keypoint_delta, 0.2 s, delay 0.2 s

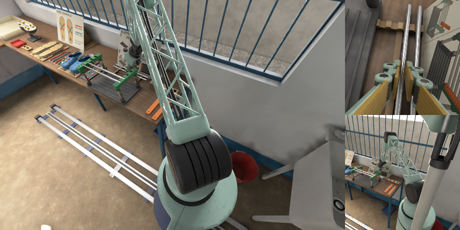R -377 801 1044, -44 85 27, 52 0 85, 11. Base. Camera 843, 0 81 58, 100 0 0

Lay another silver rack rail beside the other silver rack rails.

R499457499507500509495500490 B500500500
